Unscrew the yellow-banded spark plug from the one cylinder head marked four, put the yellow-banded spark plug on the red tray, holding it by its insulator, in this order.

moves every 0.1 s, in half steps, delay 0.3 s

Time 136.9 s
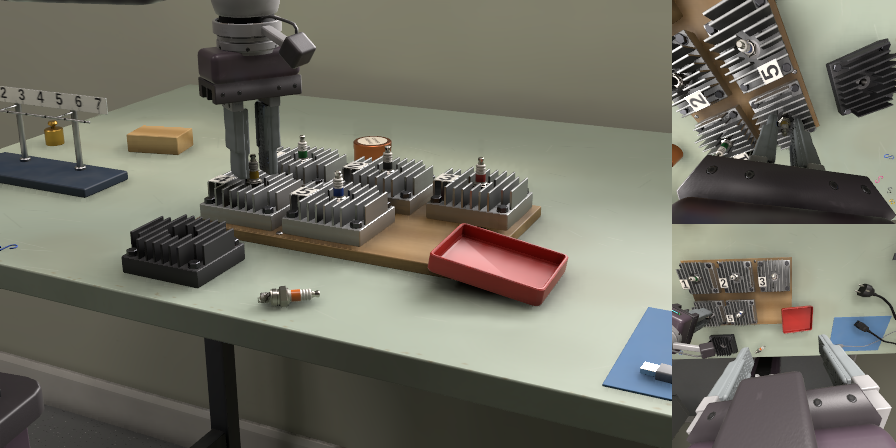C520 R529527478500600501594500466094e509412444 L477579506500600500406500466021e453460485

L497498500500614500500
L497498500500612500500
L497498500500612500500
L499498498499612498500
L499498498499614498500
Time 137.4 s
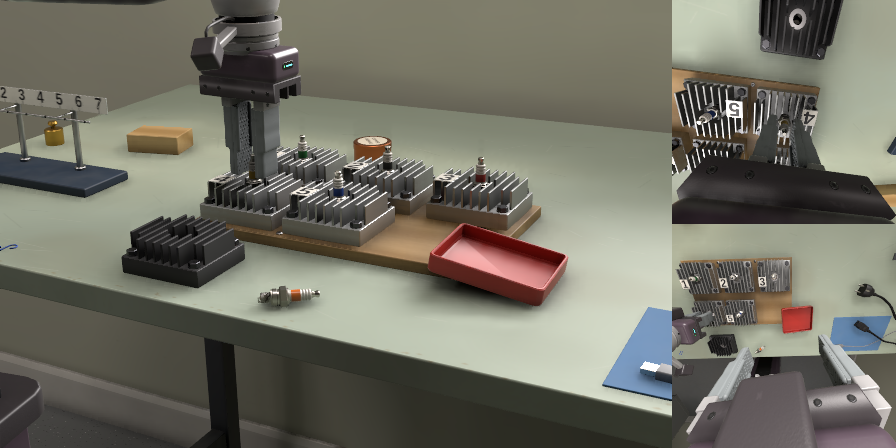C520 R529527478500600501594500466094e509412444 L477579506500600500422500563021e453460485

L497498500500614500500
L496498498500614500500
L498498497500612500500
L499498498500612500500
L497498500502612499500
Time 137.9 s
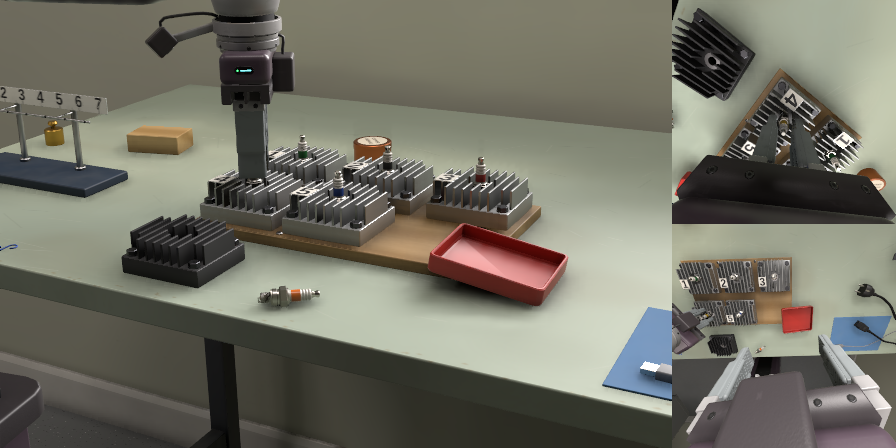C520 R529527478500600501594500466094e509412444 L477579506500600500524501597021e453460485

L497498500499612498500
L497498500500614500500
L499500498500614500500
L499500498499612498500
L499498498499612498500
